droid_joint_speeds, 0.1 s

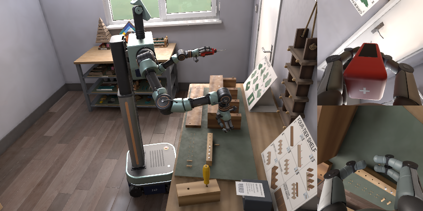R joints 16 55 82 61 -98 64, 474 -535 900, 7 11 -99, 36 -93 -8, 15, tips 0 -17 129, 12 15 131, -12 16 131. L joints -5 14 128 0 -32 -26, 590 269 1087, 100 -2 1, 2 65 -76, 35, tips 0 25 144, 12 -27 146, -12 -27 147. Torso joints 707. Base. Camera 99 -1685 1784, 1 86 -51, 99 -7 -10

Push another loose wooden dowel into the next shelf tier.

[-0.35, 0.15, -0.10, -0.08, 0.24, 0.37, 0.88, 0.000, 0.000, 0.000, 0.000, 0.000, 0.000, 0.000, 0.000, 0.000, 0.00, 0.00, 0.00, 0.00, 0.00, 0.00, 0.84, 0.000, 0.000, 0.000, 0.000, 0.000, 0.000, 0.000, 0.000, 0.000, 0.000, 0.000, 0.000, 0.00]
